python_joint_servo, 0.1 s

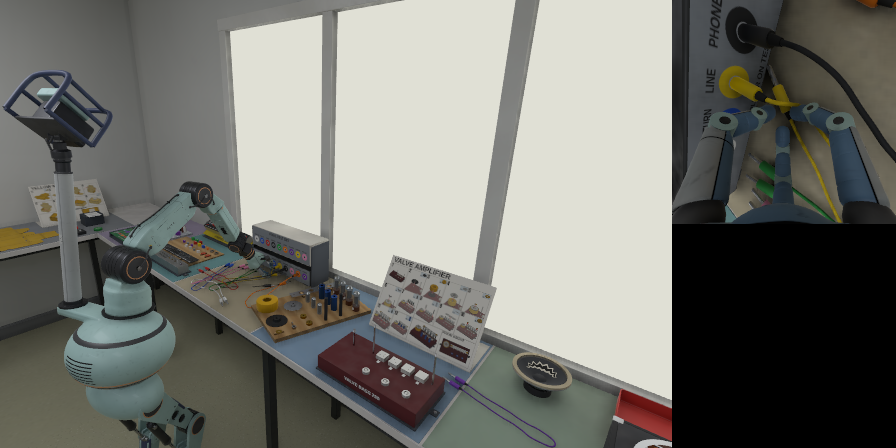R joints 8 48 94 -103 16 -54, 635 -163 17, 50 -36 -79, -65 45 -62, 21, tips 0 -20 146, 16 7 146, -16 7 146. Torso joints 284. Base. Camera -872 -1080 857, 89 33 -31, 35 -94 2
arm.servo_j([0.135, 0.838, 1.642, -1.790, 0.287, -0.947])
arm.gripper.move(0.021)
arm.move_thumb(0.000, -0.020, 0.146)
arm.move_index(0.016, 0.007, 0.146)
arm.move_middle(-0.016, 0.007, 0.146)
torso.move(0.284)
base.move(0.000, 0.000, 0.000)

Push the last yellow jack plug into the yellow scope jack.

arm.servo_j([0.135, 0.846, 1.637, -1.791, 0.285, -0.943])
arm.gripper.move(0.005)
arm.move_thumb(0.000, -0.025, 0.146)
arm.move_index(-0.005, -0.003, 0.136)
arm.move_middle(0.005, -0.003, 0.136)
